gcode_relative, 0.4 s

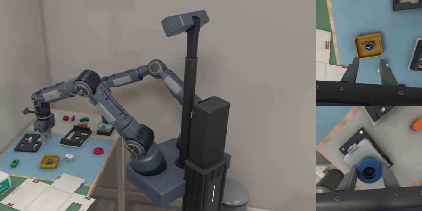R 574 51 68, 0 0 -100, 100 7 0, 47. L 463 461 143, 0 0 -100, 58 -82 0, 40. Base. Camera -995 1023 1089, 67 -59 -45, -65 -76 3

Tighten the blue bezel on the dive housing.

T1 G91 G1 X0.0 Y0.0 Z0.0 A0.0 B-0.1 C-47.4 S39.2
